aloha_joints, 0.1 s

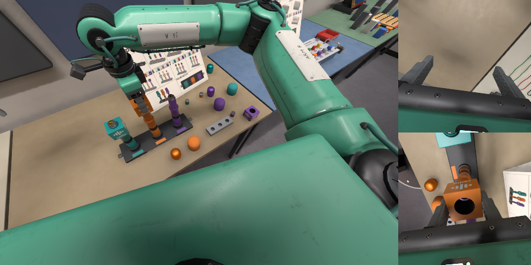R joints 97 9 -85 101 -82 95 -13, 473 76 230, -1 -1 -100, 96 27 -1, 53. L joints 99 80 -75 114 -78 111 -107, 448 460 297, -1 0 -100, -60 80 1, 110. Torso joints 593. Base. Camera 119 -18 567, 48 -15 -86, -30 -95 0
[1.733, 1.402, -1.317, 1.981, -1.370, 1.945, -1.872, 1.00, 1.697, 0.159, -1.476, 1.756, -1.425, 1.665, -0.234, 0.48, 0.593, 0.000, 0.000, 0.000]

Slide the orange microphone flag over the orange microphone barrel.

[1.733, 1.402, -1.317, 1.981, -1.370, 1.945, -1.872, 1.00, 1.671, 0.160, -1.500, 1.768, -1.456, 1.643, -0.231, 0.39, 0.593, 0.000, 0.000, 0.000]
